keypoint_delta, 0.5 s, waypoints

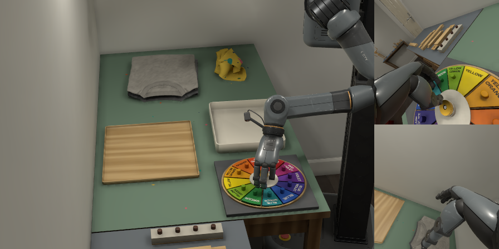R -92 700 2012, 0 100 0, -98 0 18, 96, tips 17 -13 122, 29 106 123, 6 107 125, -18 107 121. L 190 1133 1516, 0 100 0, 29 0 96, 28, tips 14 -27 123, 26 -72 124, 6 -71 125, -13 -40 67. Base. Camera 1189, -2 52 85, 100 3 0

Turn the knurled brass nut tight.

R499500501501500501501500501 L493500527501501505499501497t506505501i500500500m500500500r500500500 B500500499
